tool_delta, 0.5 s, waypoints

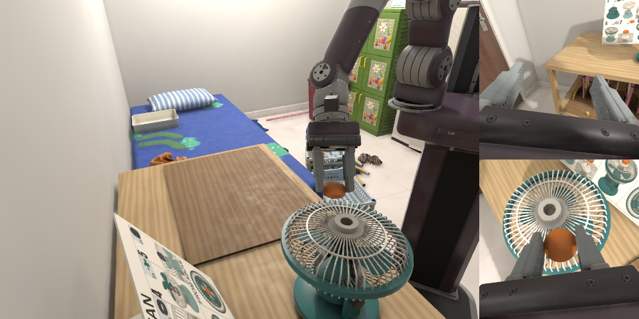R 164 318 463, -6 75 -66, -100 0 9, 45. L 702 383 363, -67 7 -74, -69 30 65, 94. Base. Camera 564, -3 48 88, 100 5 0

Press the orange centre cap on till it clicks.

R513490510504501496490 L500500500500500500500 B500500500
